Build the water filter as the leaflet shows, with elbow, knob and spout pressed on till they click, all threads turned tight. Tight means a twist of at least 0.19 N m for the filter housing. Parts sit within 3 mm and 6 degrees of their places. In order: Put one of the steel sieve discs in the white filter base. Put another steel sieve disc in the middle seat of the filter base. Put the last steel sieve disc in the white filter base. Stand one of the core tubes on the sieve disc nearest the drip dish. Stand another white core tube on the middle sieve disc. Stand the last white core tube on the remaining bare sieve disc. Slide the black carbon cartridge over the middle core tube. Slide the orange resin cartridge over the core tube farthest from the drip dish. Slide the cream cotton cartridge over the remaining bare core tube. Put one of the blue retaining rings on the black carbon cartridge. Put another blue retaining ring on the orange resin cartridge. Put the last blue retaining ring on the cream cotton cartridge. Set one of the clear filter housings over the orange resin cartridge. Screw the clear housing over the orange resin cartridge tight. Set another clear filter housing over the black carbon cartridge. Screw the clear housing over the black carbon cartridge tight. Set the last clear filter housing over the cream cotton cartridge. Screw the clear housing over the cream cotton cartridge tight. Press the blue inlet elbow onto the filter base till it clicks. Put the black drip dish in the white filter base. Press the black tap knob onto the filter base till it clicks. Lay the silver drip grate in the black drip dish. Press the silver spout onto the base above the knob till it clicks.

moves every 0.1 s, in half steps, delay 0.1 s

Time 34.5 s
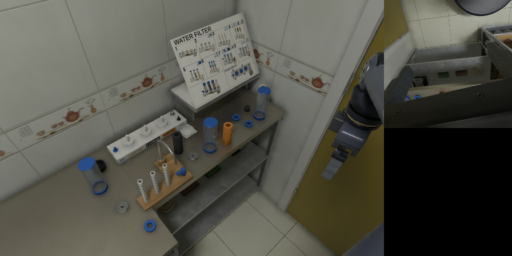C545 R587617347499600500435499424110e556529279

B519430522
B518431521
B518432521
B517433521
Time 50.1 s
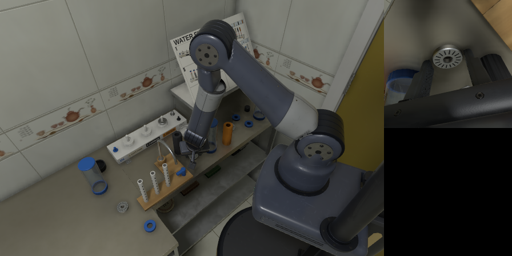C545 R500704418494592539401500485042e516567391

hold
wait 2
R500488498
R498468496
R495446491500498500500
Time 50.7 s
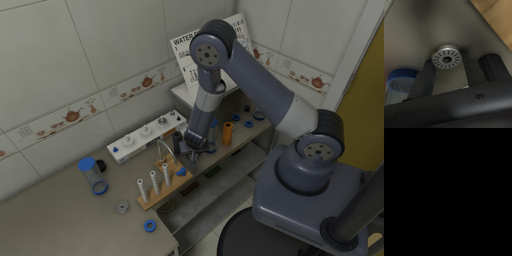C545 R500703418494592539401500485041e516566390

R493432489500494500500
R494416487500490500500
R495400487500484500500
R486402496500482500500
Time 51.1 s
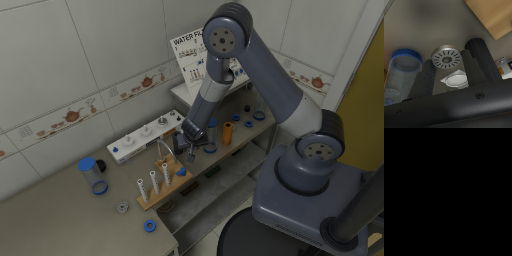C545 R498686415492592538402500479041e530550383

R468420514500482500500
R444446533500482500500
R422472549500482500500
R408490557500480500500
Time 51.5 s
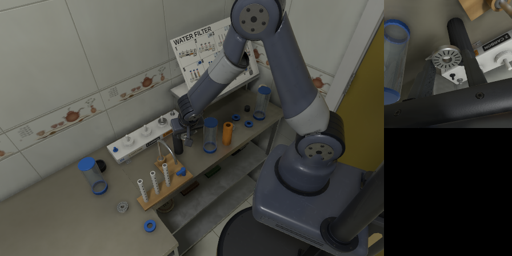C545 R489671420487592536406500466041e536545383

R404498561502478500500
R406504561502480500500
R406508559502480502500
R411514556502480502500
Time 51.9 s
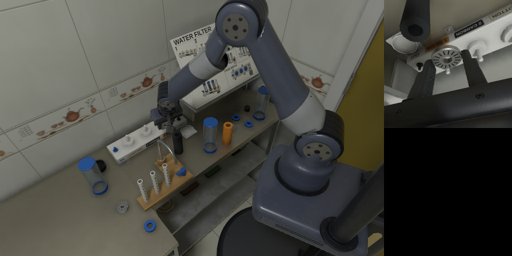C545 R467671433482592534412500452041e527555390

R413520556502480500500
R426526547500482500500
R450528532500488502500
R469524520502492502500
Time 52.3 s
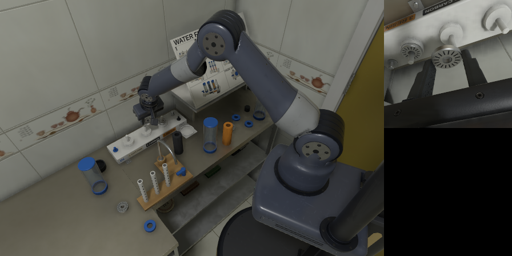C545 R451675443478592531419500441041e520565396

R487516508502494500500
R496512503
R500506500500498500500
R502502500
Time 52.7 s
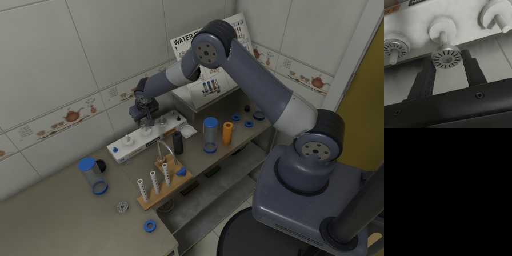C545 R446680446476592531422500438041e517571398

hold
hold
hold
R504510498
R504520498
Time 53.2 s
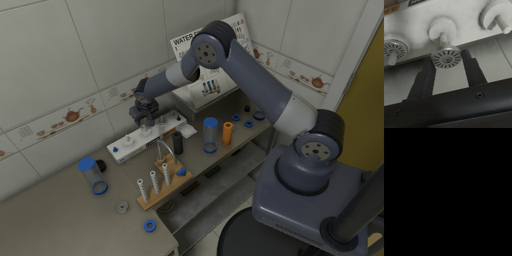C545 R446681446476592530422500437041e516571399

R502524500
R502522500
R502530500
R502536500
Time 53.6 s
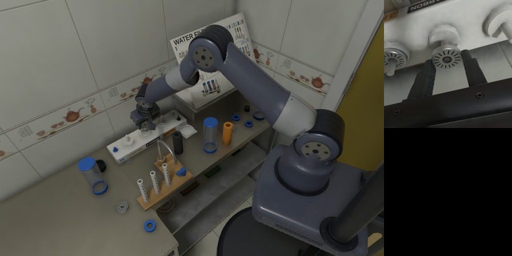C545 R446686446476592531422500438041e515574399

R502530498
R502518498
R502508498
hold
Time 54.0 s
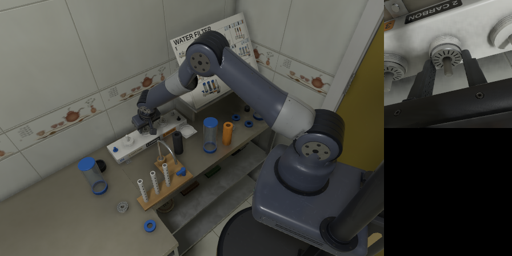C545 R446692446476592531422500438041e513578400

hold
R502500498500500500510
hold
hold
hold
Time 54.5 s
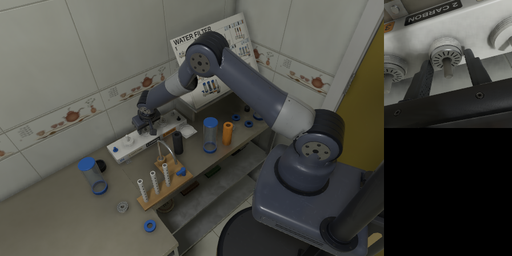C545 R446692446476592531422500438051e513578400

R502494500
R507478495
R512460483498498500500
R510452455494492497500
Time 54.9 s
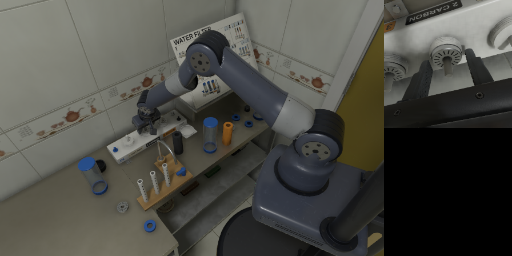C545 R447689445476592530422500437051e515574399

R505456426493488493515
R495472405491484491500
R489488392489482491500
R486500387489482491500
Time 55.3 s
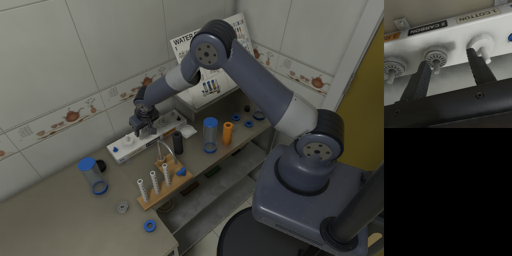C545 R447682431477594524428500431059e516568393

R484506387491482489500
R482510387491482489500
R482514387491482489500
R483516389491482489500
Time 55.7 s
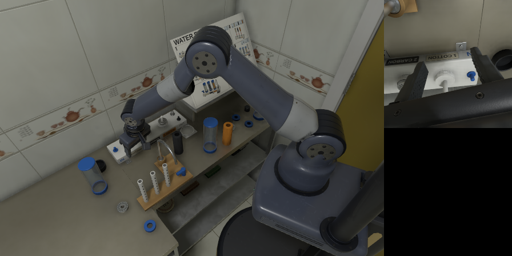C545 R442684403483598513439500421066e511569379

R483518391491482489500
R483522393491482489500
R483526393491482489500
R486532400493482489500
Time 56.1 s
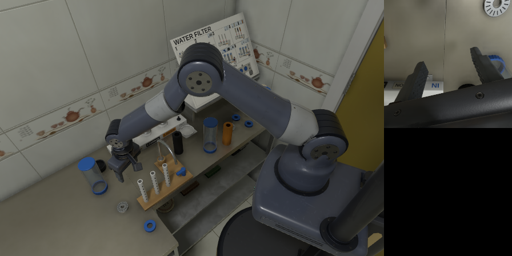C545 R438688378491599506451500413066e505575368

R487538410493482489500
R490540434495486491500
R495538459497490494500
R500528482497494496500
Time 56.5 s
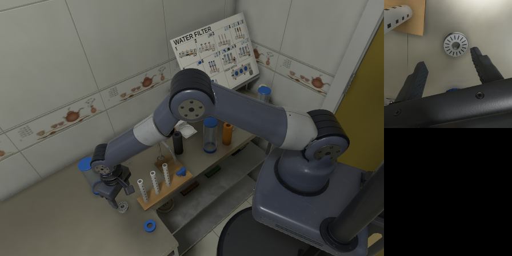C545 R435697361498600501461500408066e500585361

R503516494
R502506500
hold
hold
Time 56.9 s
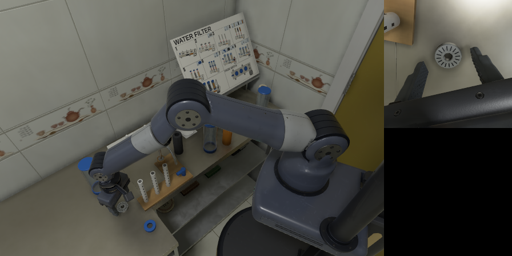C545 R435701359500600500463500407066e499588361

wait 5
R502508502
R502520502500498500500
R502522502
R502516500
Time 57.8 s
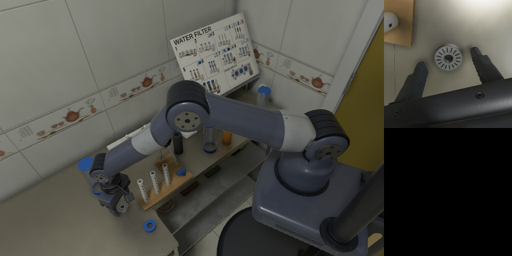C545 R435704360500600500464500407066e498590361

R502506500
hold
R502500500500500500465
hold
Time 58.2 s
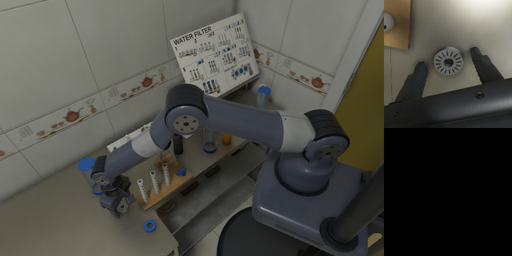C545 R435705360500600500464500407066e498591361

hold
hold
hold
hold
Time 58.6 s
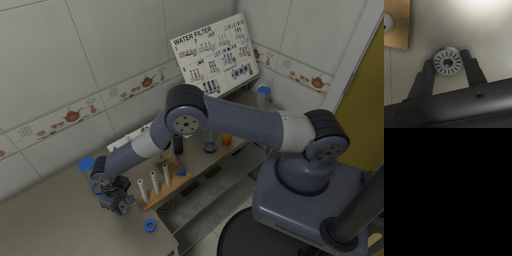C545 R435705360500600500464500407040e498591361

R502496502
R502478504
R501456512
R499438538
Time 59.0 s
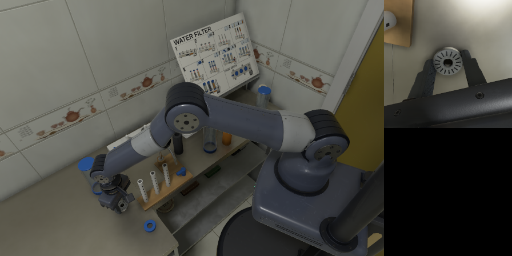C545 R435702360500600500464500407040e499590361

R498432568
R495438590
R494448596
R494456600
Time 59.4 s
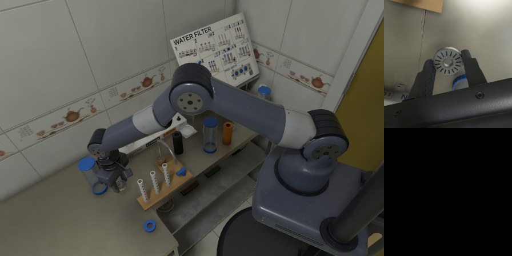C545 R433689376500600499464500407040e502582369

R493460604
R495464604
R495466606
R495470606
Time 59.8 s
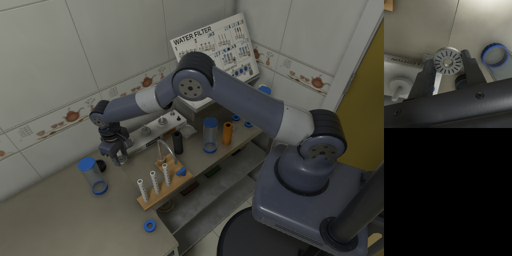C545 R432681398500600499464499407040e504582380

R495474606
R495484604
R494492596
R497508574
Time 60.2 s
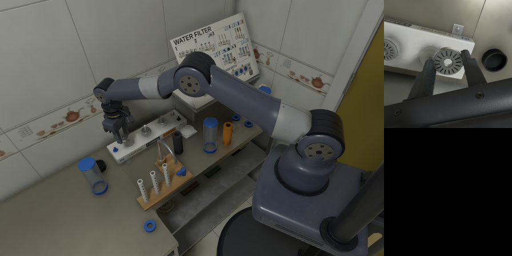C545 R430676424500600499464499407040e504591395

R500520548
R501520524
R501514510
R502508502
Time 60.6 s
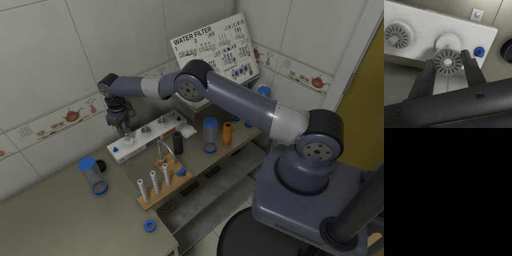C545 R430681431500600499464500407040e504598398

R500502500
hold
hold
hold
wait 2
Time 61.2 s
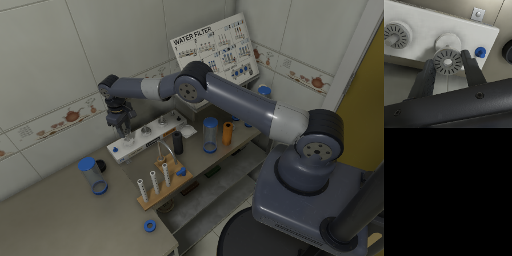C545 R430681431500600500464500407040e504598398

R502500498
hold
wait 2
R504508498
R504518498
